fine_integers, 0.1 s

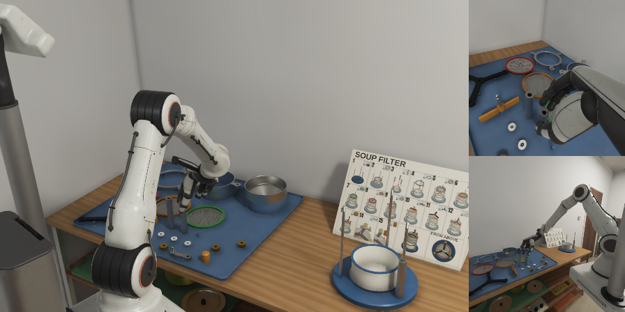R 536 399 122, -31 29 -91, 70 71 -1, 33, tips 21 39 177, 34 93 178, 9 94 178, -14 57 94, -31 56 85. Base. Camera -415 -874 1036, 62 66 -42, 71 -70 -4
53646,39913,12217,-10371,-25202,-2232,3294,2104,3931,17650,3415,9344,17826,901,9367,17796,-1392,5722,9372,-3058,5562,8478,0,0,0

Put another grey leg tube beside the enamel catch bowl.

53663,39919,12241,-10380,-25208,-2234,2590,2104,4431,17650,3415,8744,17826,901,8867,17796,-1405,5750,9366,-3032,5564,8492,-20,-11,0
